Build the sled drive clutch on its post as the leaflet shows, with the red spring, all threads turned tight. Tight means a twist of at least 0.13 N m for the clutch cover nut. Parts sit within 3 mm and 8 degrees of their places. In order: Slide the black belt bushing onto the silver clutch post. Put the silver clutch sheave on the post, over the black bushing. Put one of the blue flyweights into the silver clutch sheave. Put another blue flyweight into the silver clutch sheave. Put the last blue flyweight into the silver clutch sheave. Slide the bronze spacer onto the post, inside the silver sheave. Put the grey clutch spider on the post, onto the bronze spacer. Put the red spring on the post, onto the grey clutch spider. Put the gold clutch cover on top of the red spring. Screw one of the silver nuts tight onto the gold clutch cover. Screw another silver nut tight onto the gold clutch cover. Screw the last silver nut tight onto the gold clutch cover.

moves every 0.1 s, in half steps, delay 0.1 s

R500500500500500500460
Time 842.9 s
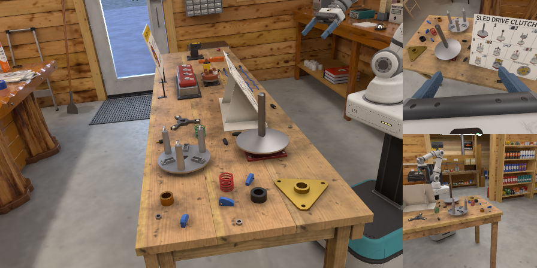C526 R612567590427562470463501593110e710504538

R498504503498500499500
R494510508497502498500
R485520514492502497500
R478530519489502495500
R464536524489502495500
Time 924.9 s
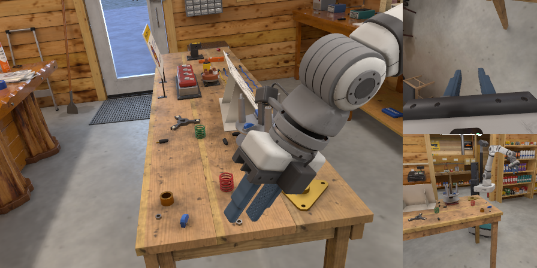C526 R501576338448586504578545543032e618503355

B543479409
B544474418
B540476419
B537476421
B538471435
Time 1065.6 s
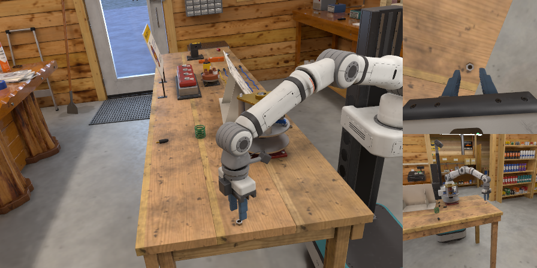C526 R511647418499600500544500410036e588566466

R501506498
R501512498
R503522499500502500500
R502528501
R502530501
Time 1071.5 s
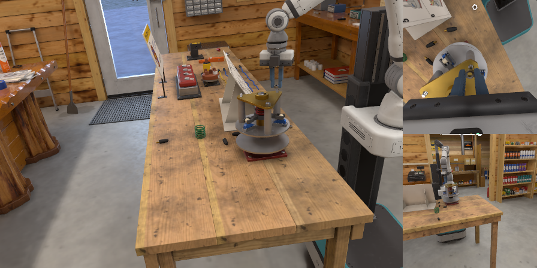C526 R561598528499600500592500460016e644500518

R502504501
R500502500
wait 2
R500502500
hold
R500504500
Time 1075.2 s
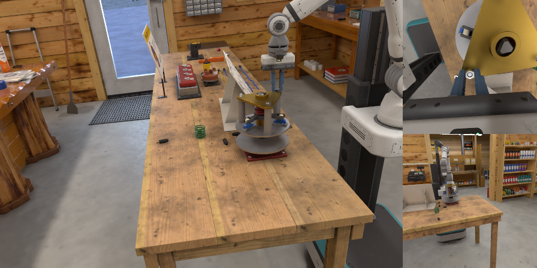C526 R561601529499600501401499516016e644500518

R500500500500614500500
R500500500500614500500
R500502500500612500500
R500502500500594500500
R500500500500572500500
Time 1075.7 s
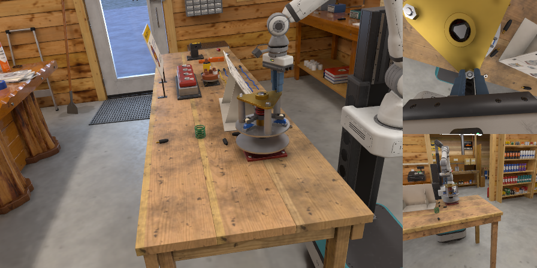C526 R561601529499600500460499592016e644500518

R500500500500540500500
hold
R500500500500502500500
hold
R500500500500500500510
hold
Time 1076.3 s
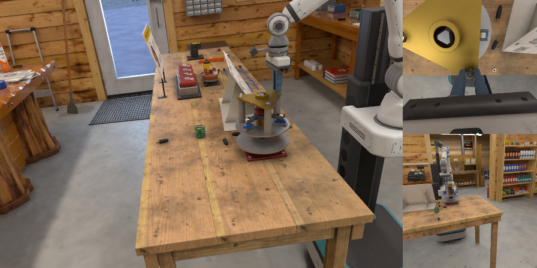C526 R561601529499600500484500599016e644500518

hold
hold
R500500500500496500500
R500500500500474500500
R500500500500446500500
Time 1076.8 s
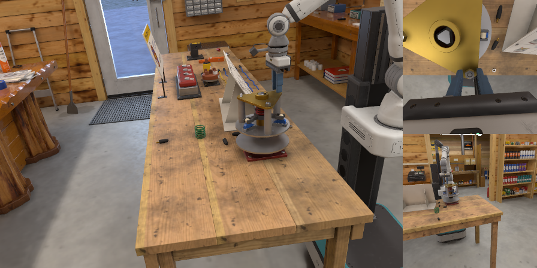C526 R561601529499600500481500598026e644500518

R500500500500418500500
R500500500500400500500
R500500500500392500500
R500500500500388500500
R500500500500388500500
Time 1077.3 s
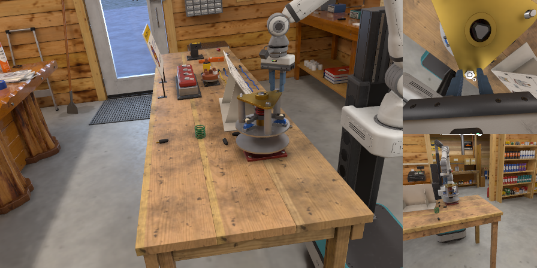C526 R561601529499600500416499555026e644500518

R500500500500388500500
R500500500500390500500
R500500500500390500500
R500498500500388500500
R500498500500388500500
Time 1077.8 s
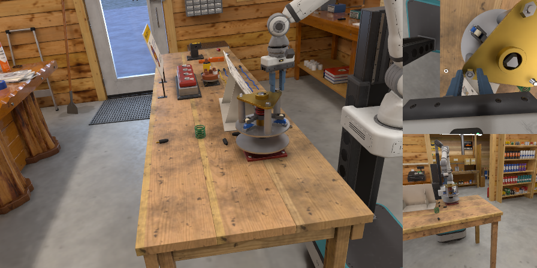C526 R561601529499600501409499459026e644500518

R500500500500388500500
R500500500500388500500
R500500500500390500500
R501500498500390500500
R501500498501388498500
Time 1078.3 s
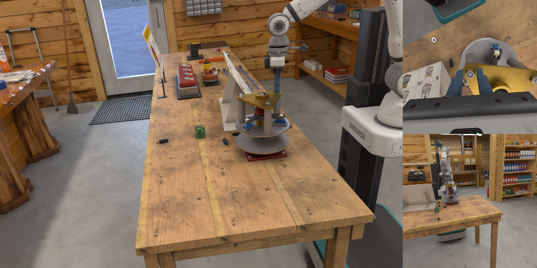C526 R561601529499600500484500401026e644500518

R500500500501388498500
R500500500500388500500
R500500500500390500500
R500500500500390500500
R500500500500388500500
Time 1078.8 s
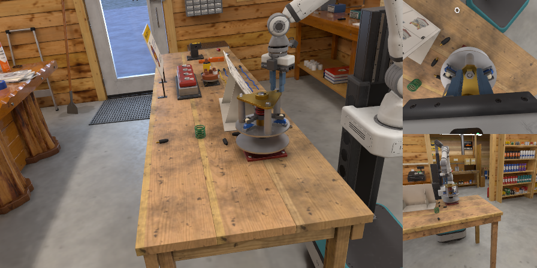C526 R562601529499600500574501433026e644500518

R500500500500388500500
R500498500500388500500
R500498500500388500500
R500500500500392500500
R500500500500410500500
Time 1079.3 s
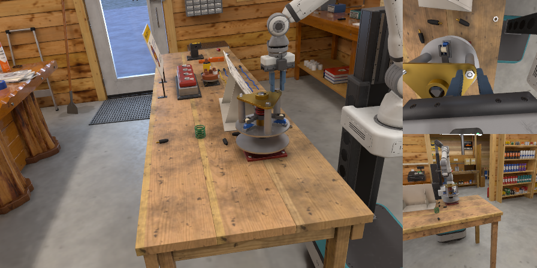C526 R562601529499600500597501526026e644500518

R500500500500432500500
R500500500500460500500
R500500500
hold
hold
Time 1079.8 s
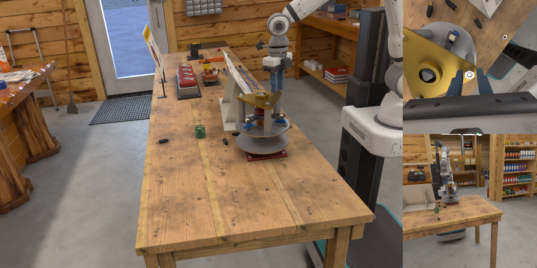C526 R561601529499600500577500563026e644500518

R500500500500500500474
hold
hold
hold
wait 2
R500500500500516500500
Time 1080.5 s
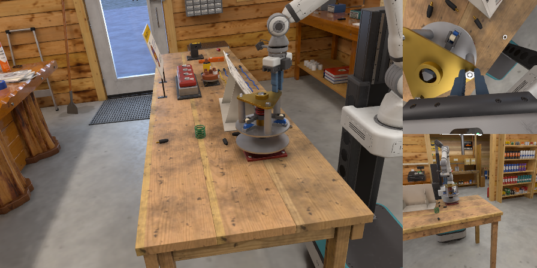C526 R561601529499600500577500563016e644500518

R500500500500540500500
R500500500500568500500
R500500500500592500500
R500500500500606500500
R500500500500612500500
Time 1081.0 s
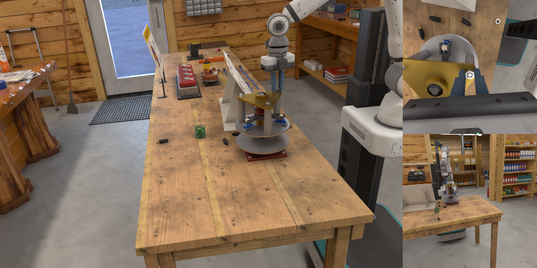C526 R561601529499600500599501515016e644500518

R500500500500612500500
R500500500500612500500
R500500500500612500500
R500500500500612500500
R500500500500610500500
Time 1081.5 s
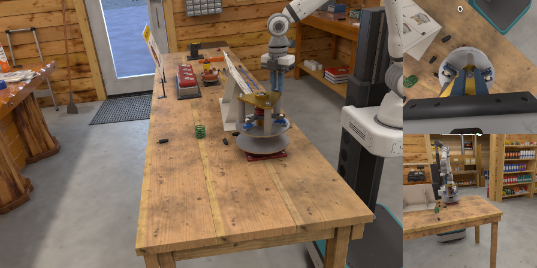C526 R561601529499600500566501425016e644500518

R500500500500610500500
R500500500500612500500
R500500500500612500500
R500500500500612500500
R500500500500612500500
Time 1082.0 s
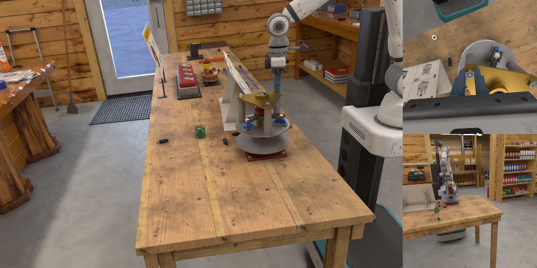C526 R561601529499600500473500404016e644500518

R500500500500612500500
R500500500500612500500
R500500500500612500500
R500500500500610500500
R500500500500610500500
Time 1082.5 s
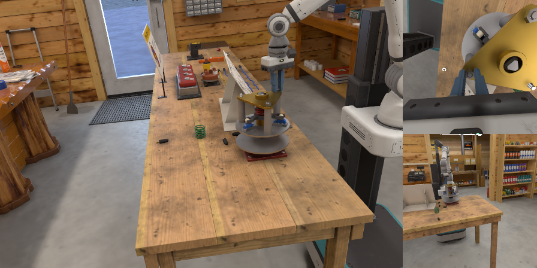C526 R561601529499600500404499471016e644500518

R500500500500612500500
R500500500500612500500
R500500500500612500500
R500500500500612500500
R500500500500612500500
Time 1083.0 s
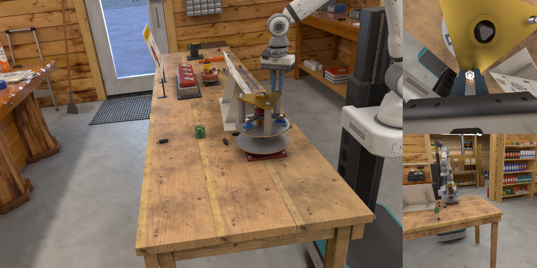C526 R561601529499600500423499564016e644500518

R500500500500600500500
R500500500500582500500
R500500500500554500500
R500500500500526500500
hold
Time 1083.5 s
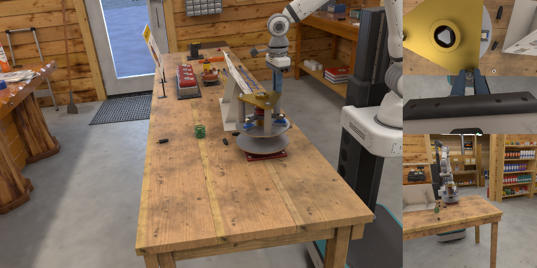C526 R561602529499600501484499599016e644500518

hold
R500500500500500500510
hold
hold
hold
R500500500500494500500
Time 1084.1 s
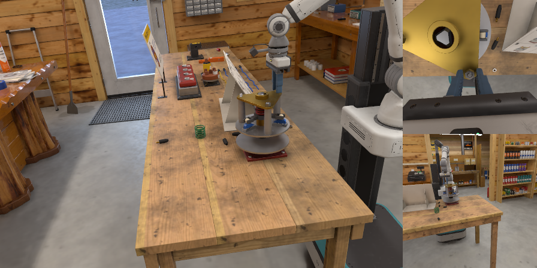C526 R561602529499600501485499599026e643500518

R500500500500472500500
R500498500500446500500
R500498500500420500500
R500498500500400500500
R500500500500390500500
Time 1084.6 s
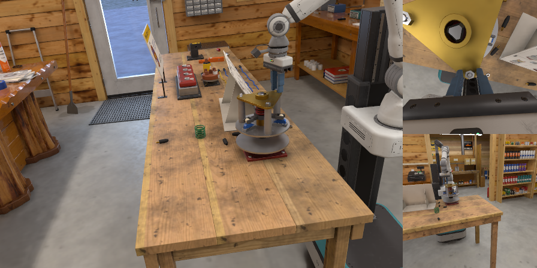C526 R561601529499600501452499588026e644500518

R500500500500388500500
R500500500500390500500
R500500500500390500500
R500500500500388500500
R500500500500388500500
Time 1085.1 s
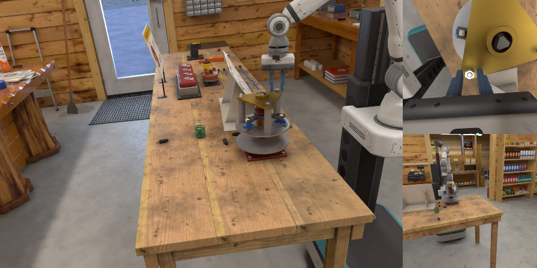C526 R561601529499600500400499509026e644500518

R500498500500388500500
R501498498501388498500
R500500500501390498500
R500500500500390500500
R500500500500388500500
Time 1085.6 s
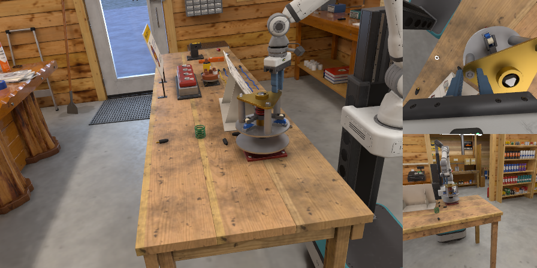C526 R562601529499600501439500421026e644500518

R500498500500388500500
R500500500500388500500
R500500500500390500500
R500500500500390500500
R500498500500388500500
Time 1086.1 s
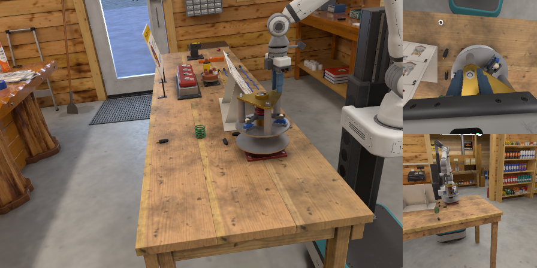C526 R561601529499600500533501406026e644500518

R500500500500388500500
R500500500500388500500
R500500500500388500500
R500498500500388500500
R500498500500390500500
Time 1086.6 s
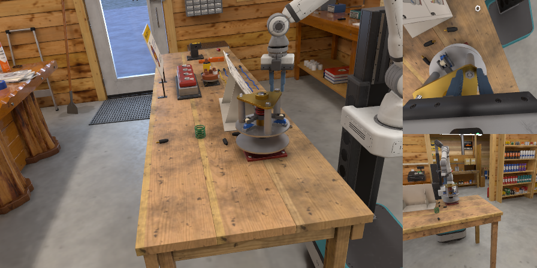C526 R561601529499600500597501476026e644500518

R500500500502392501500
R500500500502408501500
R501500498500430500500
R500500500500462500500
R500500500500486500500
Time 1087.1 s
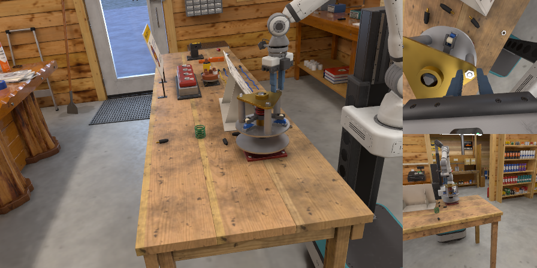C526 R562601529499600501582500558026e644500518

hold
hold
R500500500500502500474
hold
R500500500500500500500
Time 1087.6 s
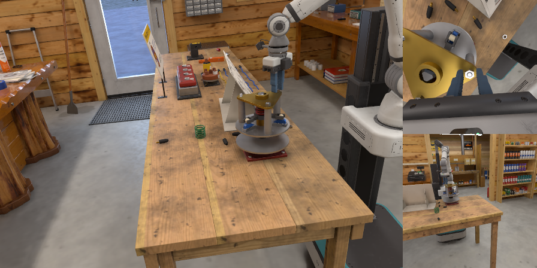C526 R562601529499600501578500562020e644500518

hold
R500500500500504500500
R500500500500526500500
R500500500500554500500
R500500500500582500500
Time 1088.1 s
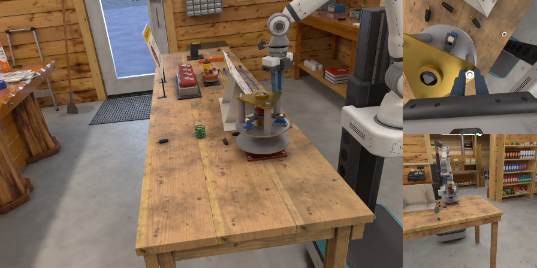C526 R561601529499600501585501553016e644500518

R500500500500600500500
R500500500500608500500
R500500500500610500500
R500500500500612500500
R500500500500612500500
